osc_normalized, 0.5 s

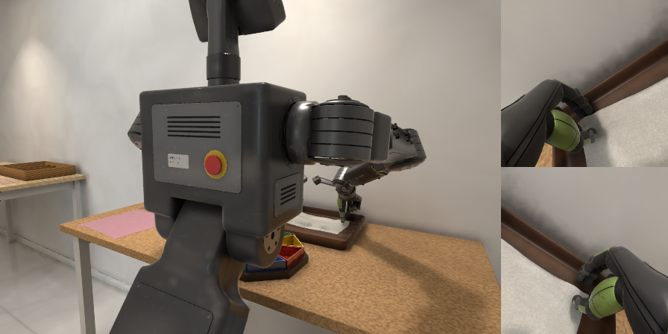R 689 -81 31, 18 6 -98, 98 1 18, 22, tips 15 28 124, 24 66 126, 6 66 125, -10 40 66, -21 39 59. L 688 118 30, 17 -7 -98, -99 1 -17, 23, tips 15 -28 124, 24 -66 125, 6 -65 125, -10 -40 66, -21 -39 59. Base. Camera -448 -349 386, 85 51 -14, 52 -85 1

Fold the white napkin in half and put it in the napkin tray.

[-0.142, 0.002, 0.118, 0.000, 0.119, -0.013, 0.53, 0.000, 0.000, 0.000, 0.000, 0.000, 0.000, 0.000, 0.000, 0.000, 0.000, 0.000, 0.000, 0.000, 0.000, 0.000, -0.099, -0.012, 0.123, 0.007, 0.097, 0.000, 0.53, 0.000, 0.000, 0.000, 0.000, 0.000, 0.000, 0.000, 0.000, 0.000, 0.000, 0.000, 0.000, 0.000, 0.000, 0.000, 0.000, 0.000, 0.000]
